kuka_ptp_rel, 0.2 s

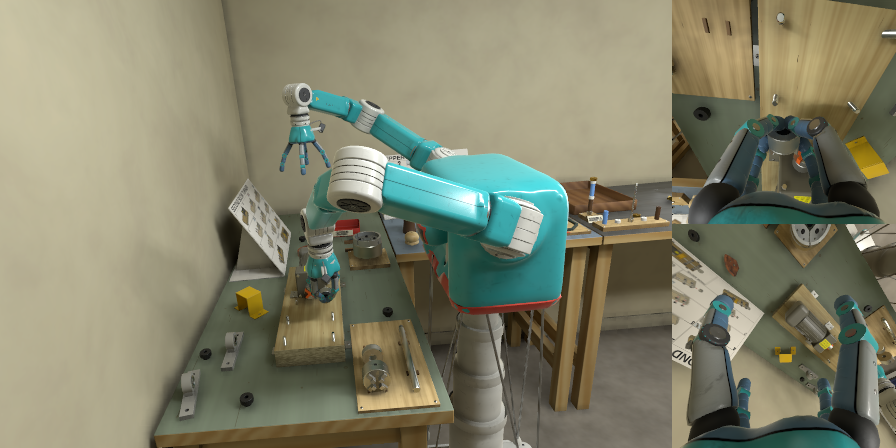R joints 114 66 -80 82 -63 107 134, 467 -280 372, 0 0 -100, 0 100 0, 126, tips 0 -73 123, 72 0 123, 0 72 123, -72 0 123. L joints 114 39 -110 105 -66 52 126, 418 75 106, 1 -10 -99, 61 79 -7, 25, tips 0 8 123, 7 0 123, 0 -30 126, -29 0 126. Torso joints 460. Base. Camera 348 1019 634, 3 -94 -33, -100 0 -8

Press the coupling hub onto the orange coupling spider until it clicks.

R: PTP_REL {A1 0.04, A2 -0.04, A3 0.01, A4 0.04, A5 0.02, A6 0.01, A7 0.09}
L: PTP_REL {A1 -2.37, A2 -5.42, A3 1.09, A4 -9.12, A5 1.74, A6 1.82, A7 -2.06}
L: GRIP(9.7)
